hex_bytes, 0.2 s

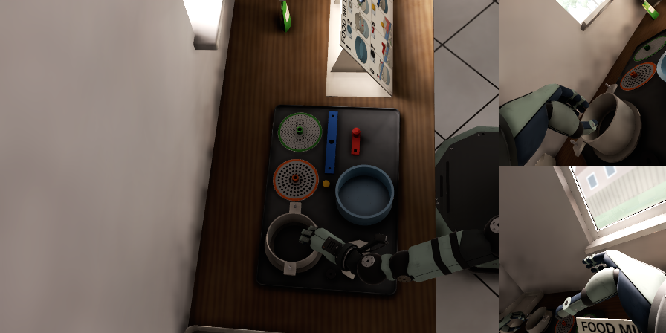R 61 1309 1058, -25 20 -95, -97 -8 23, 81, tips 13 -10 103, 18 89 104, 3 90 105, -11 90 102. L -36 1559 515, -35 89 29, 73 46 -51, 25, tips 13 -21 104, 18 -58 105, 4 -58 105, -10 -59 102. Base. Camera 2463, -12 90 42, 99 13 0

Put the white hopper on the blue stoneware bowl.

8008008008008008000008008008008008008008008008008008008007CF81A8687B07D5857AD8800800800800800800800800800800800800800800800
